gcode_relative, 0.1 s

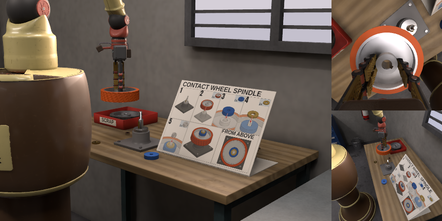R 528 -52 223, 0 0 -100, -84 -54 0, 46. Base. Camera -1101 -894 512, 91 36 -21, 36 -93 0

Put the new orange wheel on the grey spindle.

G91 G1 X-7.1 Y-22.4 Z0.5 A0.0 B0.1 C-3.8 S36.5
